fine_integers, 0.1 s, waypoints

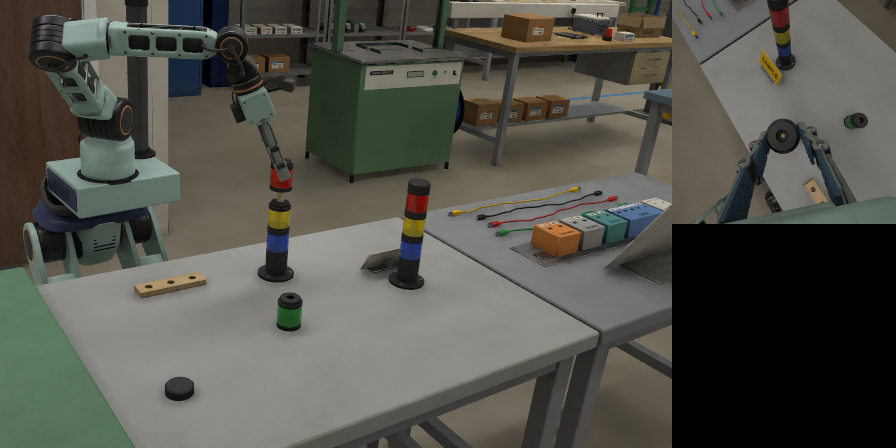R 499 190 264, 18 36 -92, 90 -43 1, 48. Camera 1756 -725 787, -70 61 -39, 63 78 8
49921,19024,26386,-24330,-15463,-5117,4807

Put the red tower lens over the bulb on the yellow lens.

49811,19186,24036,-23760,-16064,-4960,3937
